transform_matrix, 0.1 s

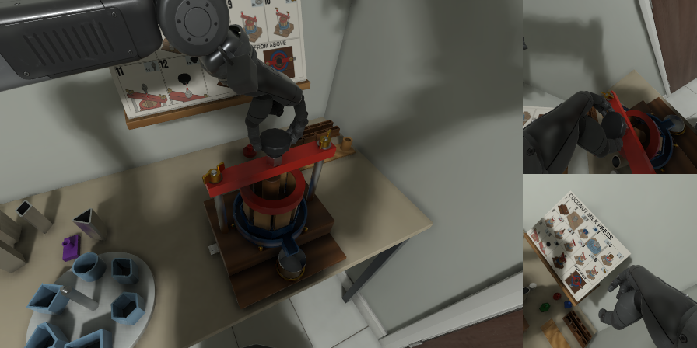R 589 -330 503, 21 15 -97, 79 56 26, 22, tips 14 21 124, 15 73 126, 6 43 74, -10 40 66, -21 39 59. L 427 -119 303, 1 0 -100, -20 98 0, 47, tips 16 -15 124, 23 -78 126, 6 -77 126, -10 -43 56, -22 -42 51. Base. Head -13 43. Camera 112 -21 576, 65 -16 -74, -22 -98 2
right matrix: -0.575 0.790 0.213 0.589 0.818 0.555 0.148 -0.330 -0.001 0.260 -0.966 0.503; gripper: 0.022; thumb: 0.014 0.021 0.124; index: 0.015 0.073 0.126; middle: 0.006 0.043 0.074; ring: -0.010 0.040 0.066; little: -0.021 0.039 0.059
left matrix: -0.979 -0.205 0.008 0.427 -0.205 0.979 -0.002 -0.119 -0.007 -0.004 -1.000 0.303; gripper: 0.047; thumb: 0.016 -0.015 0.124; index: 0.023 -0.078 0.126; middle: 0.006 -0.077 0.126; ring: -0.010 -0.043 0.056; little: -0.022 -0.042 0.051
base: 0.000 0.000 0.000
head: -0.220 0.758

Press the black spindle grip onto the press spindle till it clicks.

right matrix: -0.576 0.790 0.212 0.590 0.818 0.556 0.148 -0.330 -0.001 0.259 -0.966 0.503
left matrix: -0.979 -0.205 0.005 0.427 -0.205 0.979 0.004 -0.118 -0.005 0.003 -1.000 0.293; gripper: 0.033; thumb: 0.017 -0.047 0.116; index: 0.022 -0.060 0.122; middle: 0.006 -0.059 0.120; ring: -0.011 -0.042 0.056; little: -0.021 -0.041 0.051
